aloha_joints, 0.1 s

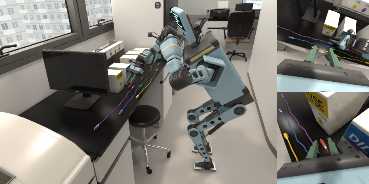R joints 120 0 -78 73 66 -57 22, 630 177 894, 43 58 -70, 81 -59 0, 33. L joints 140 61 -52 122 89 -106 53, 467 298 1117, 66 -5 -75, -8 -100 0, 38. Torso joints 275. Base. Camera 266 1514 1504, 20 -87 -45, -98 -19 -6
[2.451, 1.072, -0.903, 2.132, 1.551, -1.858, 0.932, 0.35, 2.103, -0.002, -1.360, 1.273, 1.154, -0.990, 0.377, 0.30, 0.275, 0.000, 0.000, 0.000]

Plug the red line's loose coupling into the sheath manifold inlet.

[2.451, 1.072, -0.903, 2.132, 1.551, -1.858, 0.932, 0.35, 2.102, -0.002, -1.361, 1.274, 1.152, -0.990, 0.378, 0.30, 0.275, 0.000, 0.000, 0.000]
